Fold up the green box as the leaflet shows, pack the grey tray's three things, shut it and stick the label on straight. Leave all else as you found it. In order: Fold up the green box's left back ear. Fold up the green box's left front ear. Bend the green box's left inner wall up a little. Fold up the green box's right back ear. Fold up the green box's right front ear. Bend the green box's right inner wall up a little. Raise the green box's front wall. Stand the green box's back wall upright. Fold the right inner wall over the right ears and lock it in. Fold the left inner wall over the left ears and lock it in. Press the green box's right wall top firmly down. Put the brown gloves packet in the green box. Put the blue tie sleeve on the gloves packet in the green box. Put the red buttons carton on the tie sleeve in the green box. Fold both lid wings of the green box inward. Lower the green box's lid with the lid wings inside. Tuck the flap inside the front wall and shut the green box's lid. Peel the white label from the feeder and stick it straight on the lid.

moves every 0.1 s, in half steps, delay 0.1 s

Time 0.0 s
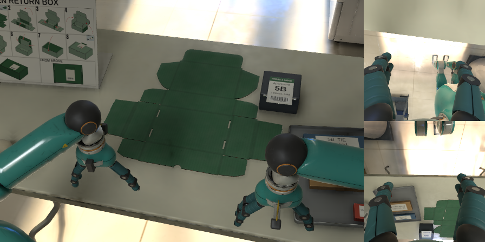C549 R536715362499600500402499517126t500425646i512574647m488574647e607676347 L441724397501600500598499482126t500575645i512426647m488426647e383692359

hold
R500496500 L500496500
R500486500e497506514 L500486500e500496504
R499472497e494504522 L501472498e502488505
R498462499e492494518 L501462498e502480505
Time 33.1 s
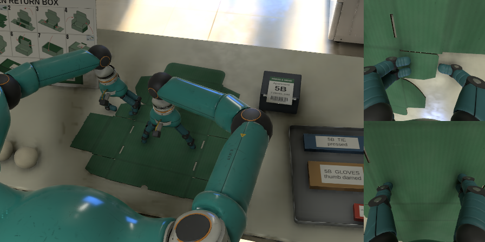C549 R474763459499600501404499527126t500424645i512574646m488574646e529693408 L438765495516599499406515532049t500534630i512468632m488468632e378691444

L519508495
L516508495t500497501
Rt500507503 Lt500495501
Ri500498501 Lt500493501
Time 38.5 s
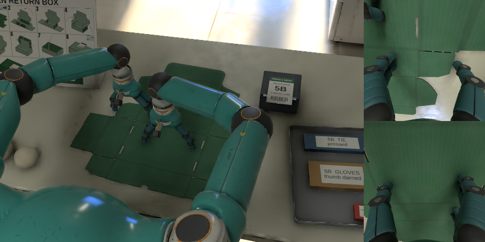C549 R474763459499600501404498527126t500424645i512574647m488574647e529692408 L447762492506600502405505532119t500569645i512433647m488433647e387688445

L513502498499500497500t500498501i500504500m500504500
L506500501498500495500t500497501i500504500m500504500
L499498502495502488500t500492502i500501500m500501500
L493494505494502483500t500482504i500508502m500508502
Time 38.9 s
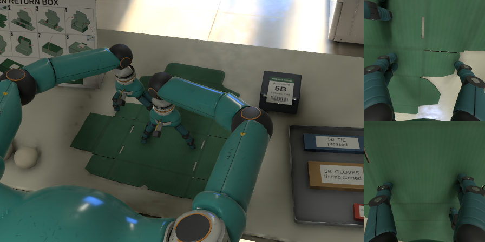C549 R474763459499600501404498527126t500424645i512574647m488574647e529692408 L449761491507600502405506531117t500571645i512437647m488437647e388688445

L491490504493500480500t500472503i500516502m500516502e465498501
L491490504493500480500t500461501i500526502m500526502
Rm500495501 L495492502493502480500t500465499i500523500m500523500
L502490501493502480500t500468497i500516498m500516498
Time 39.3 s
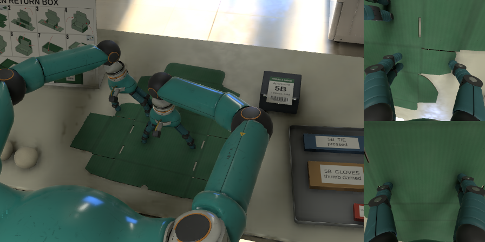C549 R474763459499600501404498526126t500424645i512574647m488574647e529692408 L446759492519598498407519531090t500558647i512451649m488451649e380687445

L508488498491502479500t500469495i500510497m500510497
L508486498491502479500t500477497i500501499m500501499
Rm500498501 L506490497494502483500t500504498i500483499m500483499
L509490496494502485500t500503499i500489500m500489500
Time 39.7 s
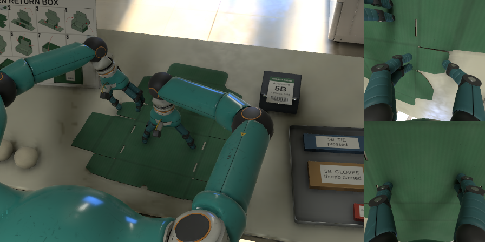C549 R474763459498600501404498527126t500424645i512573647m488572647e529692408 L444756493531595494410531531061t500546647i512468647m488468647e374689444

R499526497m500499501 L506492497495500488500t500500499i500491499m500491499
Ri500498501m500499501 L499492502496500491500
Rm500499501 L498494503t500493500
Rm500500501 L501494503498500499500t500493500
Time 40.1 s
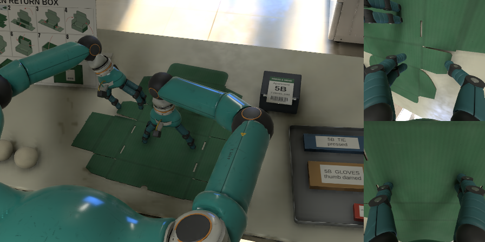C549 R474763459499600501404498527126t500425646i512573647m488572647e529692408 L444754493538592492413539531078t500551645i512456647m488456647e372690444

L502494501501498503500t500493500
L503494502500500504500t500493500
Ri500498500m500501500 L501498503501500503500t500497500
Lt500501500
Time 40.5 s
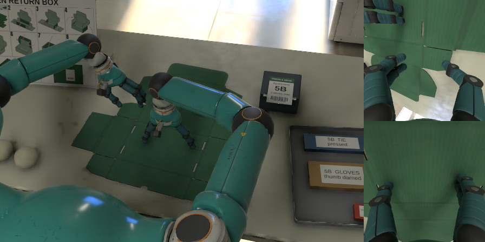C549 R474763459499600501404498527126t500425646i512573647m488573647e529692408 L445752492537592492413538531072t500544645i512455646m488455646e372689444

Rt500507503i500499500 Lt500502500
Lt500502500
Rm500502499
Rt500506502
L500504504
Ri500499501
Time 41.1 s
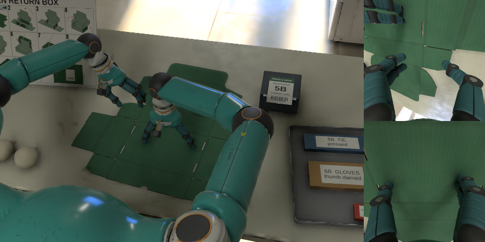C549 R474763459499600501404499527126t500425646i512573647m488573647e529692408 L444752492537593492413537531073t500545645i512455646m488455646e372689444

Rt500505502
Rm500502499
Ri500499500
Rm500503499
R497514496t500505502 L498506503499500502500t500494493i500509489m500509489
R499494497i500500501 L493510505500500504500t500489488i500513484m500513484
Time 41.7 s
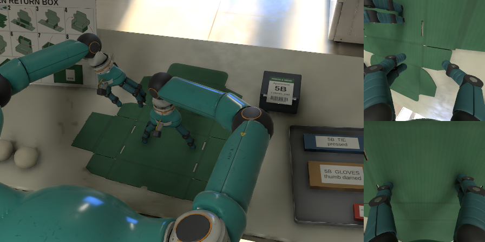C549 R474763459499600501404498527126t500425646i512573647m488573647e529692408 L444752493537593492413537531073t500545645i512455646m488455646e372689444

R503476502i500500501 L489512508502500505500t500488485i500511486m500511486
R516466509t500502501 L490510506502500505500t500489494i500502501m500502501
R538474519500504500500t500497499m500499501 L491510504502502505500t500503502i500501498m500501498
R560490527500506500500t500496498i500500499 L493512505503502506500t500504502
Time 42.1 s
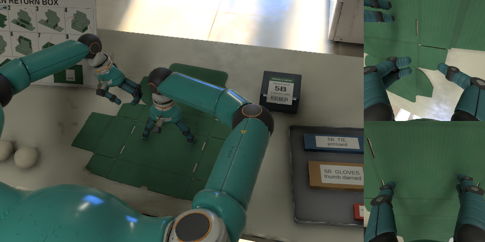C549 R475758460500600500403500526126t500429647i512574647m488576646e530690408 L442754494534594493411534531047t500532632i512468633m488468633e372689444

R573498534500506500500 L492514507503500506500t500503498
R573498537500504500500t500498499m500499500 L492512507502500505500t500496495i500499500m500499500
R572498536500504500500i500501500 L491512504502500505500t500490496i500506498m500506498
R567500531500506500500 L491512504502500505500t500498497i500500499m500500499
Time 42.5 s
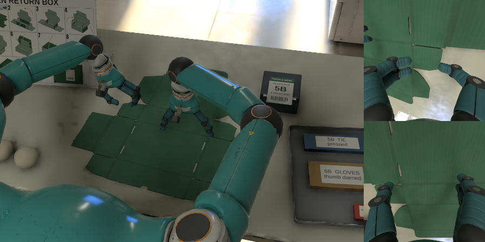C549 R490757467500600500405500530126t500426646i512573646m488575647e534689406 L440757495529595494410530532048t500534632i512469631m488469631e374689444

R554510526 L491512504502500505500t500498500i500503499m500503499
R534524517501502498500 L491514504502502505500t500503499i500497500m500497500
R514534508e495510502 L491518504502502505500t500502500
R503534502 L495522502501500503500
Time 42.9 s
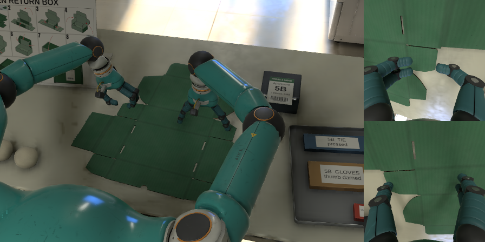C549 R502759473500600500406500533126t500425646i512574647m488574647e535691406 L438759496525597495409525533042t500530630i512471630m488471630e375690444

R500528500 L500526500
R501528498 L500528500e507508499
R501530498i500499500m500499500 L502522501
R499530497
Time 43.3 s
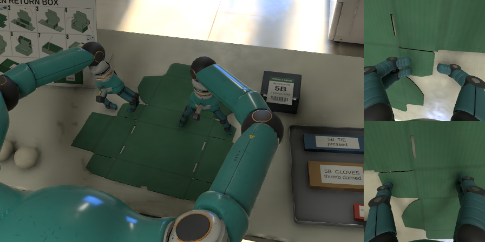C549 R503763473499600501406499533126t500424645i512575646m488575646e534692406 L438765496524597496409524533046t500532630i512469630m488469630e376692444

hold
hold
Rt500502501i500499501 L510508499
Rm500499501 L516508495t500501501
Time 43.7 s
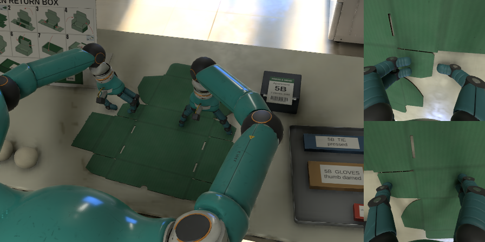C549 R502763473499600502406498533126t500423645i512574646m488574646e534692406 L438765496524597496409524533046t500532629i512469630m488469630e376692444

Rt500503501 L522508494
L523506492t500501501
Ri500498501 L525506491
L528508491t500498501
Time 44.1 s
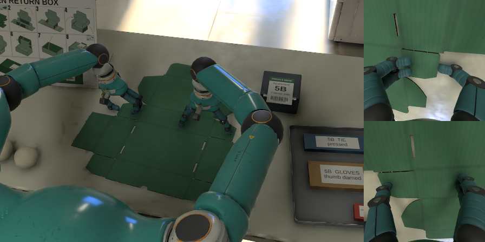C549 R502763473499600502406498533126t500424645i512575646m488574647e534692406 L440765495523597497408523533049t500534629i512469630m488469630e378692444

Rt500504502 Lt500495501
L520510493t500492500
Lt500490500
Rt500505502 Lt500488500
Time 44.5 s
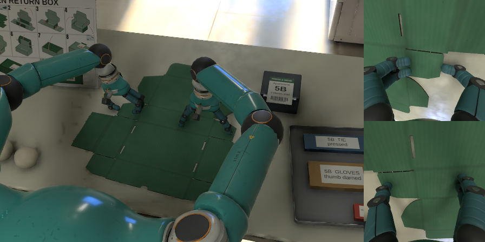C549 R502763473499600502406498533126t500423645i512574647m488574647e534692406 L442764495522597497408522533054t500540630i512469630m488469630e379692444

Lt500487499
L517510494495502493500t500486499
Rt500506503 L517506494494502490500t500485498
L519506495495502488500t500484498
L520504493495502488500t500484497
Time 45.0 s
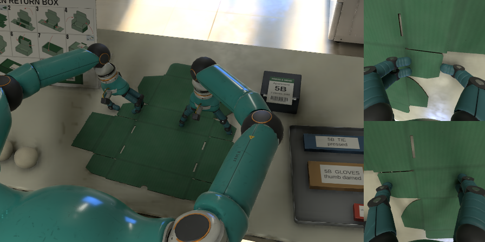C549 R502763473499600502406498533126t500424645i512574647m488574647e534692406 L441764495524597496409524533052t500538630i512469630m488469630e378692444

L521502491494502490500t500484497
Rt500506502 L523502492496502491500t500484496
Rt500507502 L523500492496502491500t500484496
Rt500508503 Lt500484496
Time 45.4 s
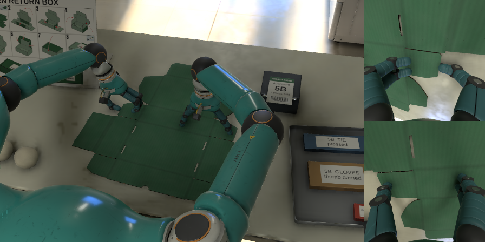C549 R503763473499600502406498533126t500423645i512574647m488574647e535692405 L441764495528596494410529532049t500535631i512469630m488469630e376693444

L522500494497502494500
Lt500484496
Rt500509503 L523500492
Rt500510504
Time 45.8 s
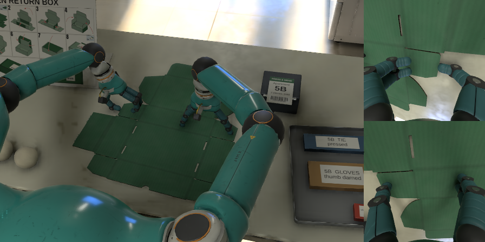C549 R503763473498600502406498533126t500423645i512574647m488574647e535692405 L441764495530595494410531532048t500534631i512469630m488469630e376693444

Lt500485496
Rt500510504 L523498492
Rt500511504 L523496492
hold
L523496492
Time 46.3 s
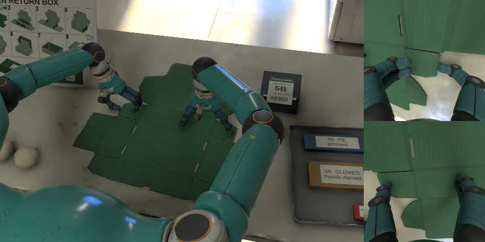C549 R503763473498600502406498533126t500423645i512574647m488574647e535692405 L441763495530595494410531532048t500534632i512469630m488469630e376693444

Rt500511504i500498501
Rt500512504
Ri500497501
hold
L525498493
Rt500512504m500499500 L525486491
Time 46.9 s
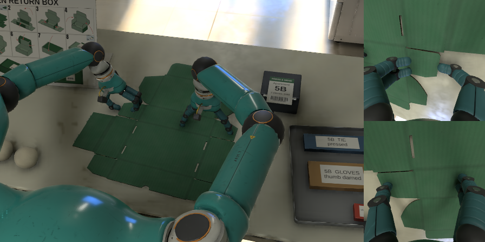C549 R503763473499600502406498533126t500424645i512575646m488574647e535692405 L441763495530595494410531532048t500533632i512469630m488469630e375693444

L528474491
Rt500513504 L531470490
L534472489
Rt500513505 L536476488
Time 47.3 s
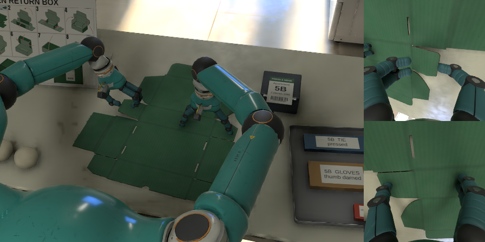C549 R503763473499600502406498533126t500424645i512575646m488574646e535692405 L442757495530595494410531532047t500532631i512469630m488469630e375690444

Ri500496502 L539480488
Rt500513505 L539486488
Rt500514505m500499501 L534492489t500496502e514490503
Ri500495502 L520502493t500502505
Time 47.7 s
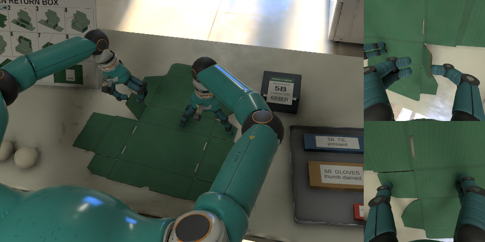C549 R503763473499600502406499533126t500424645i512575646m488575646e534692405 L448750493531595493411532533033t500519624i512469630m488469630e377687445

Rm500498501 Lt500507506
Ri500494502m500498501 L504510500t500510507
Lt500512507
Rm500498501 Lt500512506
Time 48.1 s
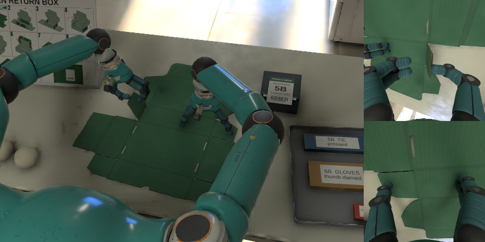C549 R503763473499600502406499533126t500425646i512575646m488575646e535692406 L449749492532595493411532533036t500522626i512469630m488469630e378686445

Lt500511505
R494530499i500494502m500497501 L505516498t500509504
Ri500493502
Ri500493503
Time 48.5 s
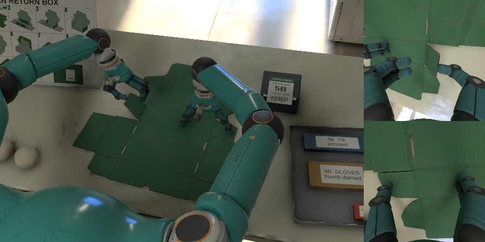C549 R503763473499600502406499533126t500424645i512575646m488574646e535692406 L448749492531595493411532533047t500533629i512469630m488469630e378686445

Lt500500503
hold
Rm500497502 L507514499t500497502
Rt500514504i500493503 L495522504500502500500
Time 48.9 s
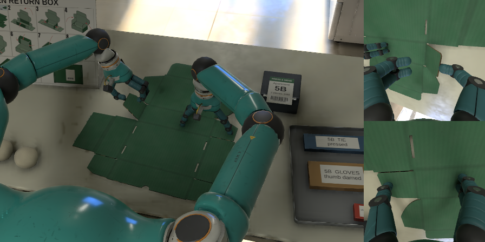C549 R503763473499600502406499533126t500424645i512575646m488574646e535692406 L448749493531595494411531533050t500536629i512469630m488469630e378686445

L480534512502502505500t500496502
L473544515502502508500t500496502
L476546514504500509500
Ri500492503 L482546511503500506500t500496501
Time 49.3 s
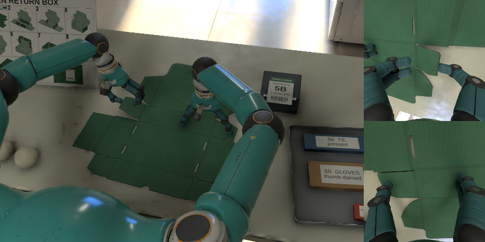C549 R503763473499600502406498533126t500424645i512575646m488574647e535692405 L443756495526597495410526534047t500533631i512469630m488469630e377688445

L490544506502500505500
Rt500514505 L507532499
L524514495t500499500
L533492491
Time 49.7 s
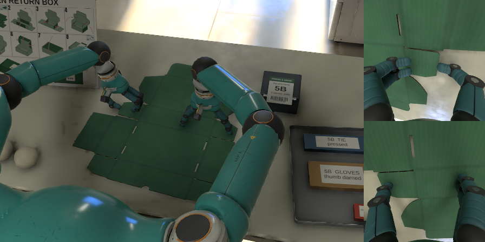C549 R503763473499600502406498533126t500425645i512574647m488574647e535692405 L441763495522598497408522534048t500534633i512469630m488469630e378691444

Rt500515505m500497501 L538472489
L545460486t500490497e519474504
L553460484t500486497e524474502
L565470479t500482496e531484502
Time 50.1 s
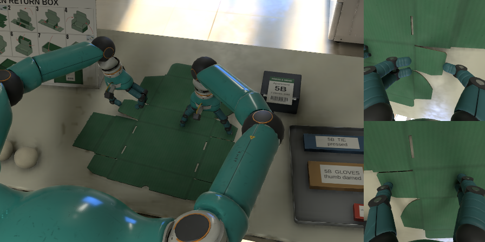C549 R503763474499600502406498533126t500425645i512573647m488573647e535692406 L446756494521598498408520533059t500545634i512469630m488469630e380688445

Rm500498500 L571484476t500484498i500503500m500503500e536494502
L576502471496502491500t500487498i500505500m500505500e534506501
Rt500512504i500496502m500501500 L579520469492504486500t500486499e533520498
Ri500497502m500502500 L577546470488504480500t500484500i500505500m500505500e527538497
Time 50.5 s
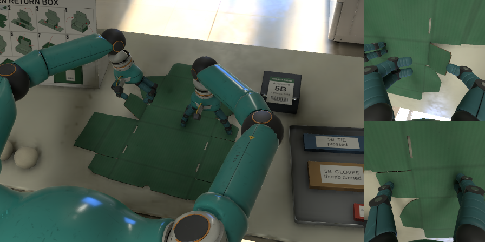C549 R503763474499600502406498533126t500427646i512571648m488571647e535692406 L455748491520598499407519533060t500549630i512472630m488472630e386683445

R504506505499500502500i500497501m500502499 L489512512501500503500t500484501i500496500m500496500e490504501
Rt500510503i500498501m500502499 Lt500493502e471486502
Rm500502499 Lt500496499
Rt500505502i500500499 Lt500501500
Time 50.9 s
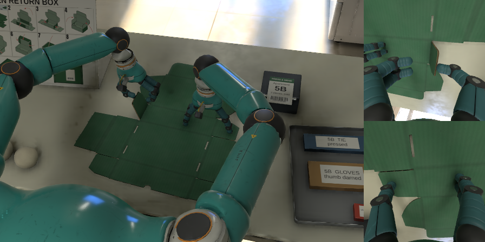C549 R504762474499600501406499534124t500431648i512570648m488573647e535692405 L455749492519598499407518533043t500530629i512470630m488470630e387682445

Rt500503501i500501499m500501500 Lt500502500
Rt500502500 Lt500502500
R498512499t500501500i500502499 Lt500494500i500508500m500508500
R498516499t500500499i500503499 Li500510500m500510500
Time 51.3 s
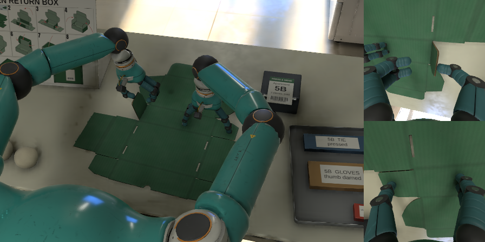C549 R504762474499600502406499534125t500430647i512571648m488574647e535692406 L455748492520598499407519533045t500531629i512470630m488470630e387683445

R498520499t500499500 Lt500494500i500505500m500505500
R500526500t500499500i500504499 Lt500496500i500505500m500505500
R501528498t500498500 L508504498498500499500t500506500i500493500m500493500
Rt500499500i500504499 L521504491496500495500t500508500
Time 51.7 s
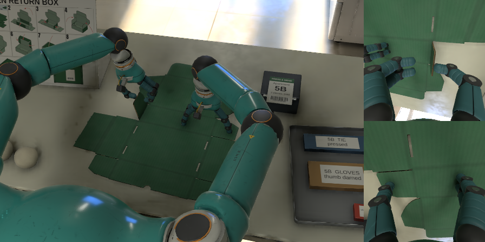C549 R504763474499600502406498534126t500427646i512572647m488574647e534692406 L455748492520598499408519533032t500526630i512477630m488477630e386683445

L528504486496500491500t500503500i500498500m500498500
Rt500499500 L530506487496502491500
Rt500498499 L529512489496502491500t500502501i500505500m500505500
Ri500504498 L531522490495500488500i500505500m500505500
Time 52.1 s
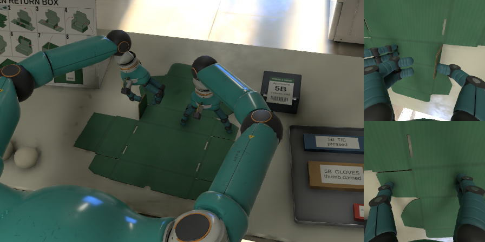C549 R503763474499600502406499534126t500427646i512573647m488574647e534692406 L461749489526597496409526533040t500531630i512473631m488473631e388684445

L528532491495500488500i500505500m500505500
L524536495496500491500i500505500m500505500
R504526497m500500499 L518538496498500492500i500505500m500505500
L516536495498500492500t500497499i500501499m500501499
